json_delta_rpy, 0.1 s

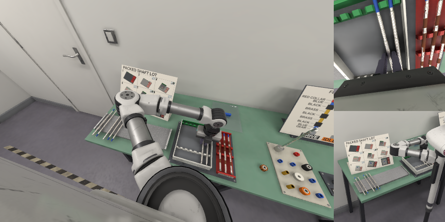R 571 -98 853, 0 1 -100, 0 -100 -1, 14. Base. Head 16 49. Camera 245 22 1438, 64 18 -75, 28 -96 0

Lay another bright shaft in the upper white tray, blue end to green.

{"arm": {"position": {"x": -0.3, "y": 0.9, "z": 11.0}, "grip": 0.16}}
